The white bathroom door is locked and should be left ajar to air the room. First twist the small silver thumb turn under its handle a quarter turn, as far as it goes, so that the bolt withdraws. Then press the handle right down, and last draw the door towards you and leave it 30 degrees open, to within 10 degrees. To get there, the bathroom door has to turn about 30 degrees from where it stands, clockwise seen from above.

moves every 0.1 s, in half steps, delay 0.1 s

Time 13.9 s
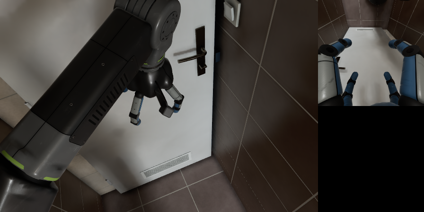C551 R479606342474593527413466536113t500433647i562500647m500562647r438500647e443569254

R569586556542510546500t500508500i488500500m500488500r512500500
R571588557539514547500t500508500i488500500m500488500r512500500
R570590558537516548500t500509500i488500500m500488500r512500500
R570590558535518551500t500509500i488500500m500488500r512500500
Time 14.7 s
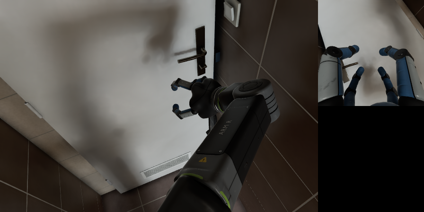C551 R499630360443554562448418523067t500453647i536500647m500536647r464500647e485574247

R562586560517526557500t500512500e640602507
R559582561513528557500t500504499i491500498m500491498r509500498e625606514
R555580563509528559500t500513495i478500491m500478491r522500491
R551576566504530559500t500503500i499500500m500499500r501500500
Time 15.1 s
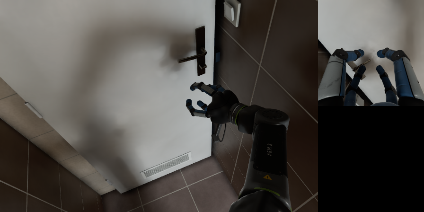C551 R509643369439528574479404519047t500467647i530500647m500530647r470500647e509589247

R549572567499530560500t500508499i493500498m500493498r507500498
R543564568494530560500t500497502i512500504m500511504r488500504
R539556570492528560500t500498501i508500502m500508502r492500502e549588532
R531548572487528560500e538578534
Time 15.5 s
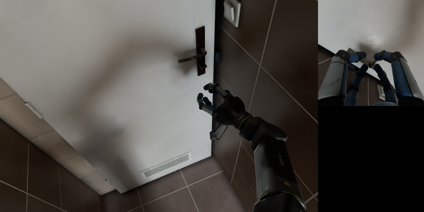C551 R517653380446508584514403519032t500473645i522500644m500522644r478500644e522605252

R526542574483526560500e527566537
R518532571480524556500e515548537
R512522566479520550500e506534536
R507514555482516541500
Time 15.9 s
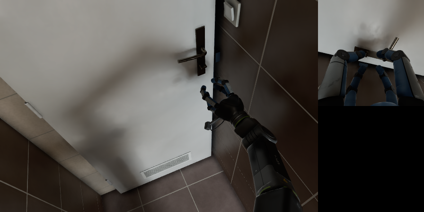C551 R522660392457499590547414522043t500470646i530500646m500530646r470500646e527617258

R503506542486512531500
R501504529490508520500
R501500517493506512500
hold
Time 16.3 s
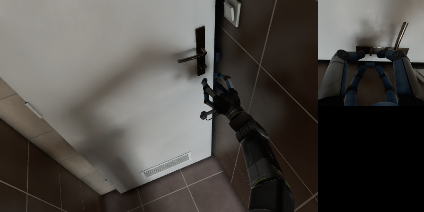C551 R523662399464499593564427524044t500470646i530500646m500530646r470500646e527619262

hold
hold
hold
R498500520
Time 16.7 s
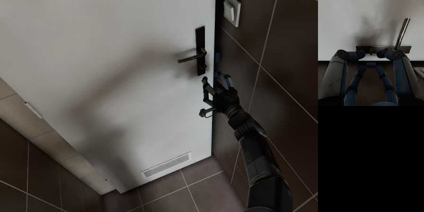C551 R523662401465500594566429524044t500470646i530500646m500530646r470500646e527619263

R494500541
R488500567
R485498584
R479498590
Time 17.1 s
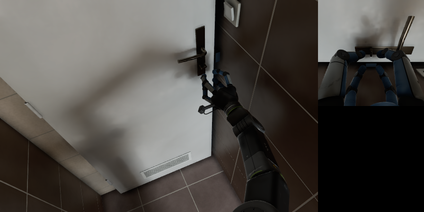C551 R522662406465500594566429525044t500470646i530500646m500530646r470500646e526620267

R477498584
R479498569
R484500551
R490500532e494516522
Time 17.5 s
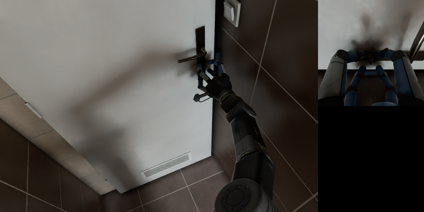C551 R519661419465500594566429525044t500470646i530500646m500530646r470500646e523624279

hold
hold
hold
hold
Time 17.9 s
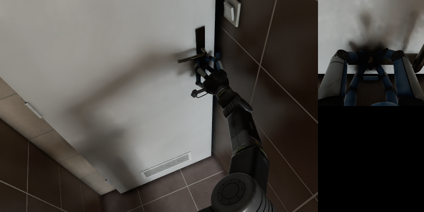C551 R518661423465500594566429525044t500470646i530500646m500530646r470500646e522626281

Rt500502500i498500500m500498500r502500500
Rt500504500i496500500m500496500r504500500
Rt500504500
Rt500504500i496500500m500496500r504500500
